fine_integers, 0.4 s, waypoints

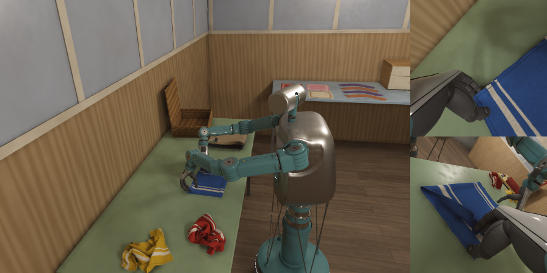R 584 -168 24, 4 0 -100, -11 99 -1, 36, tips 15 21 124, 21 71 126, 4 73 125. L 618 70 27, -38 2 -93, -92 6 38, 33, tips 15 -23 124, 21 -71 125, 4 -71 125. Base. Camera 270 1487 1040, 16 -89 -43, -99 -17 -3
58417,-16766,2399,-1751,30951,-50,3634,1499,2087,12408,2137,7147,12558,364,7296,12523,61787,7040,2686,19509,-20707,-4006,3280,1497,-2298,12400,2107,-7084,12477,410,-7071,12504,0,0,0

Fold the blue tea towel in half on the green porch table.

58386,-16850,2409,-1759,31061,-136,3629,1482,2061,12408,2132,7200,12567,364,7256,12520,61896,7113,2861,19517,-20701,-4007,3256,1533,-2274,12381,2118,-7147,12473,386,-7106,12457,4,16,2
